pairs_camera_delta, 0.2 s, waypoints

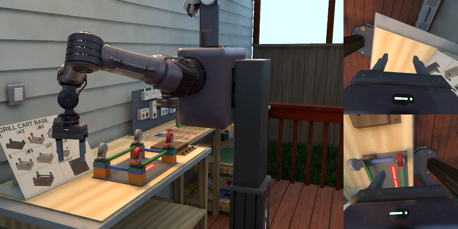R -16 37 1746, 1 98 17, 89 7 -45, 88. L -347 151 1248, 1 98 18, -98 -3 22, 70. Base. Camera 564, 0 -98 -18

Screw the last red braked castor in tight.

R: position x=+1 y=-2 z=+0 rotation rx=+0.0 ry=+0.0 rz=-0.1 grip=+5 | L: position x=+0 y=+0 z=+0 | base forward=+0 left=+0 turn_left=+0.0
